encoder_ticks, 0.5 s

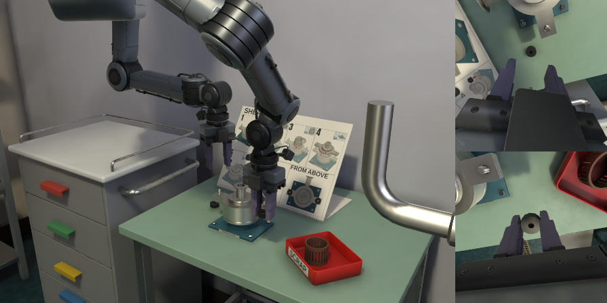R joints 57 33 -106 87 -53 -26 -88, 372 -178 113, 0 0 -100, 75 -66 0, 28. L joints -13 9 -35 107 -5 -90 -28, 274 63 158, 0 0 -100, -94 -34 0, 47. Torso joints 688. Base. Camera 218 -1106 593, 7 94 -32, 100 -8 -1
2693,2420,841,3041,1444,1752,1042,28,1896,2155,1646,3260,1986,1024,1726,47,688,0,0,2048

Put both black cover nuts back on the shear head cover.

2736,2312,820,3011,1396,1774,922,20,1908,2179,1643,3085,1957,1202,1687,46,688,0,0,2048
